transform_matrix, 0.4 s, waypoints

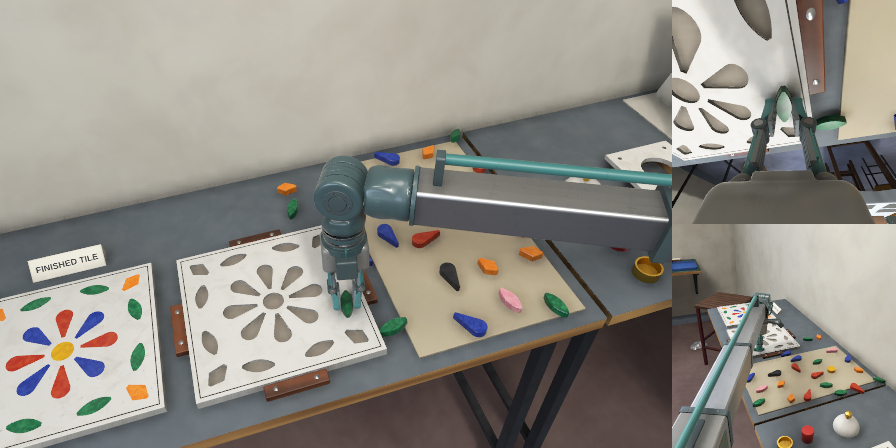R 640 791 35, -7 3 -100, -39 -92 0, 20. Base. Camera 117 1047 780, 65 -30 -70, -46 -89 -4
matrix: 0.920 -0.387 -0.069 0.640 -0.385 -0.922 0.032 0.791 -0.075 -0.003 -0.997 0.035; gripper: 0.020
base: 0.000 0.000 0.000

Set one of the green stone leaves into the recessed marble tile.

matrix: 0.920 -0.387 -0.068 0.640 -0.385 -0.922 0.032 0.791 -0.075 -0.004 -0.997 0.031; gripper: 0.032
